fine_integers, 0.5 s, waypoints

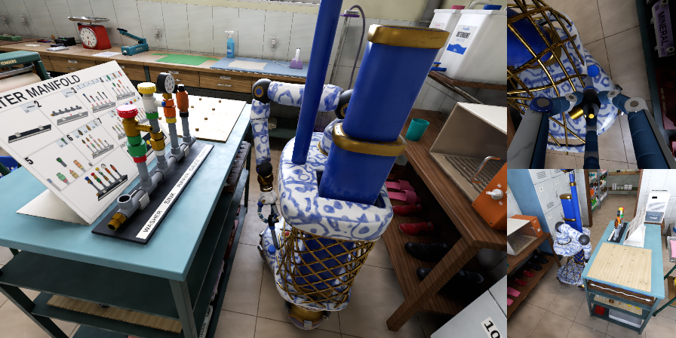R 16 217 411, -32 -24 -92, 64 66 -39, 24, tips 0 -22 146, 17 9 146, -16 9 145. Base. Camera -754 226 1235, 81 9 -58, 16 -99 6
1556,21730,41110,-10959,-26698,5106,2419,0,-2202,14560,1735,862,14636,-1639,942,14534,0,0,0

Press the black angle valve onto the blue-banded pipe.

2112,20994,41093,-10974,-26636,5057,941,0,-88,13495,-744,-676,12927,448,-468,13250,3,0,-3
